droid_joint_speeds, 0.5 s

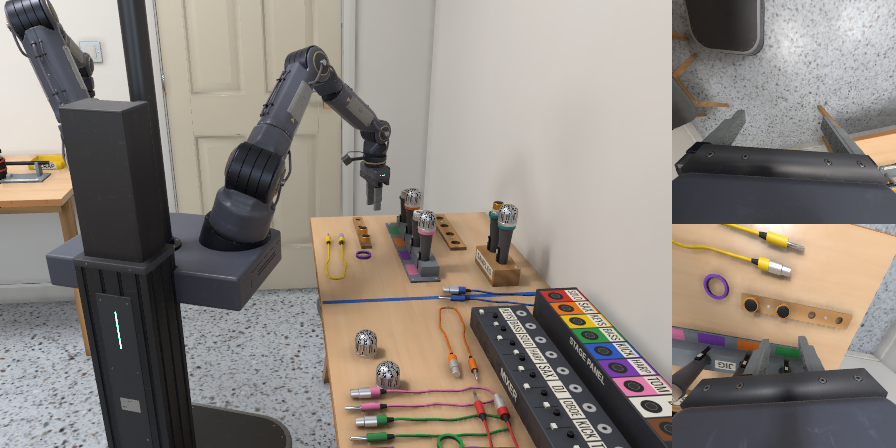R joints -6 55 -46 78 23 51 19, 536 -379 106, 0 0 -100, 81 59 0, 41. L joints 24 3 -5 105 -19 63 -22, 337 428 287, 0 0 -100, 0 100 0, 110. Torso joints 536. Base. Camera -1109 -692 734, 89 23 -38, 25 -97 0

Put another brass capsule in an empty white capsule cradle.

[-0.03, 0.04, 0.09, 0.19, 0.00, -0.23, -0.12, 0.63, 0.00, 0.00, 0.00, 0.00, 0.00, 0.00, 0.00, 0.00, 0.000, 0.000, 0.000, 0.000]
